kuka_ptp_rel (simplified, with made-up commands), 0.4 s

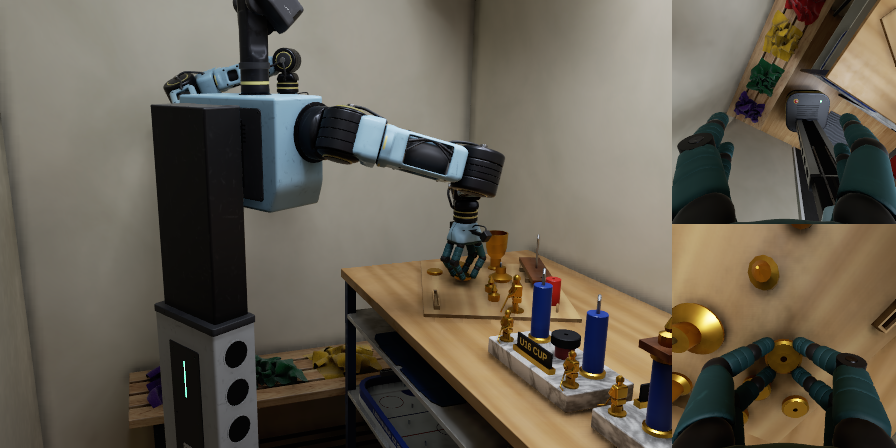R joints 68 48 -87 87 -104 76 60, 502 -252 36, 0 0 -100, -95 32 0, 18, tips 19 -17 130, 19 17 130, -19 16 130, -19 -17 130. L joints 117 66 -90 122 -67 105 -32, 369 242 342, 0 0 -100, 0 -100 0, 112, tips 19 66 131, 19 -66 131, -19 -66 131, -19 66 131. Torso joints 786. Base. Camera -836 -1069 534, 71 67 -23, 68 -73 -1

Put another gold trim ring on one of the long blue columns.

R: PTP_REL {A1 5.05, A2 12.51, A3 4.60, A4 12.78, A5 4.88, A6 8.13, A7 5.68}
R: GRIP(2.8)
R: SET_thumb({thumb_x 0.7, thumb_y 1.8, thumb_z -1.0})
R: SET_index({index_x 0.0, index_y -2.0, index_z -1.1})
R: SET_middle({middle_x 0.0, middle_y -2.0, middle_z -1.0})
R: SET_ring({ring_x 0.0, ring_y 1.0, ring_z -1.0})
L: PTP_REL {A1 0.03, A2 -0.03, A3 0.02, A4 0.05, A5 0.04, A6 0.01, A7 0.08}
